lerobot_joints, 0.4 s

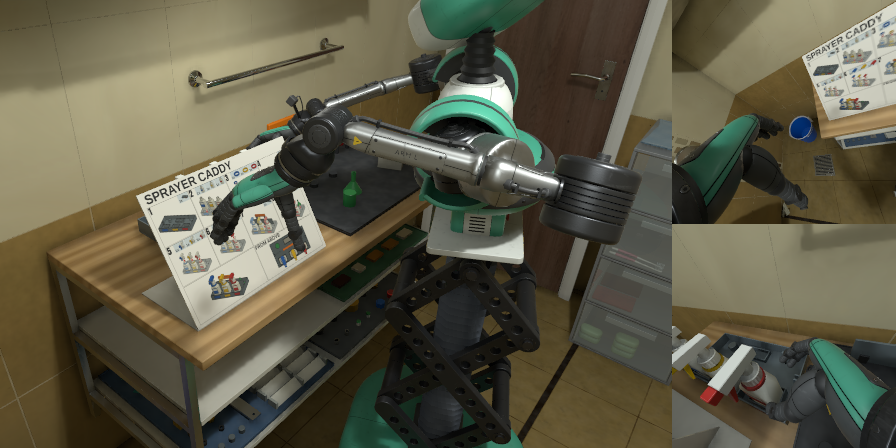R joints 70 66 -86 98 67 -22 75, 575 -211 123, 15 69 -71, 96 -28 -8, 64, tips 15 7 124, 24 86 126, 6 87 125, -10 40 66, -22 39 59. L joints 75 132 -56 132 109 -59 6, 301 438 335, -1 0 -100, -100 0 1, 96, tips 15 12 123, 21 -106 124, 4 -106 125, -12 -107 122, -28 -104 102. Torso joints 294. Base. Camera 22 1106 797, 20 -83 -52, -96 -26 4
{"right_j1.pos": 70.3, "right_j2.pos": 65.9, "right_j3.pos": -86.0, "right_j4.pos": 98.2, "right_j5.pos": 67.0, "right_j6.pos": -22.2, "right_j7.pos": 75.3, "right_grip.pos": 67, "right_thumb_x.pos": 15.0, "right_thumb_y.pos": 7.0, "right_thumb_z.pos": 124.3, "right_index_x.pos": 24.0, "right_index_y.pos": 85.8, "right_index_z.pos": 125.6, "right_middle_x.pos": 6.0, "right_middle_y.pos": 86.5, "right_middle_z.pos": 125.4, "right_ring_x.pos": -9.8, "right_ring_y.pos": 40.3, "right_ring_z.pos": 66.2, "right_little_x.pos": -21.6, "right_little_y.pos": 39.5, "right_little_z.pos": 59.4, "left_j1.pos": 74.8, "left_j2.pos": 131.7, "left_j3.pos": -55.8, "left_j4.pos": 132.1, "left_j5.pos": 108.9, "left_j6.pos": -58.8, "left_j7.pos": 6.0, "left_grip.pos": 100, "left_thumb_x.pos": 15.1, "left_thumb_y.pos": 12.0, "left_thumb_z.pos": 123.1, "left_index_x.pos": 21.1, "left_index_y.pos": -105.7, "left_index_z.pos": 124.2, "left_middle_x.pos": 4.0, "left_middle_y.pos": -106.2, "left_middle_z.pos": 125.3, "left_ring_x.pos": -12.5, "left_ring_y.pos": -106.9, "left_ring_z.pos": 121.5, "left_little_x.pos": -28.1, "left_little_y.pos": -104.4, "left_little_z.pos": 102.2, "t1.pos": 294.4, "forward.pos": 0.0, "left.pos": 0.0, "turn_left.pos": 0.0}

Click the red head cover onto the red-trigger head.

{"right_j1.pos": 71.4, "right_j2.pos": 69.1, "right_j3.pos": -85.8, "right_j4.pos": 99.2, "right_j5.pos": 70.7, "right_j6.pos": -24.4, "right_j7.pos": 71.5, "right_grip.pos": 60, "right_thumb_x.pos": 15.0, "right_thumb_y.pos": 12.0, "right_thumb_z.pos": 124.3, "right_index_x.pos": 24.0, "right_index_y.pos": 81.7, "right_index_z.pos": 125.6, "right_middle_x.pos": 6.0, "right_middle_y.pos": 81.5, "right_middle_z.pos": 125.4, "right_ring_x.pos": -9.9, "right_ring_y.pos": 40.5, "right_ring_z.pos": 65.9, "right_little_x.pos": -21.4, "right_little_y.pos": 39.3, "right_little_z.pos": 58.8, "left_j1.pos": 74.9, "left_j2.pos": 131.8, "left_j3.pos": -55.8, "left_j4.pos": 132.2, "left_j5.pos": 108.9, "left_j6.pos": -58.8, "left_j7.pos": 6.0, "left_grip.pos": 100, "left_thumb_x.pos": 15.1, "left_thumb_y.pos": 12.0, "left_thumb_z.pos": 123.1, "left_index_x.pos": 21.1, "left_index_y.pos": -105.7, "left_index_z.pos": 124.2, "left_middle_x.pos": 4.0, "left_middle_y.pos": -106.2, "left_middle_z.pos": 125.3, "left_ring_x.pos": -12.5, "left_ring_y.pos": -106.9, "left_ring_z.pos": 121.5, "left_little_x.pos": -28.1, "left_little_y.pos": -104.4, "left_little_z.pos": 102.2, "t1.pos": 294.4, "forward.pos": 0.0, "left.pos": 0.0, "turn_left.pos": 0.0}
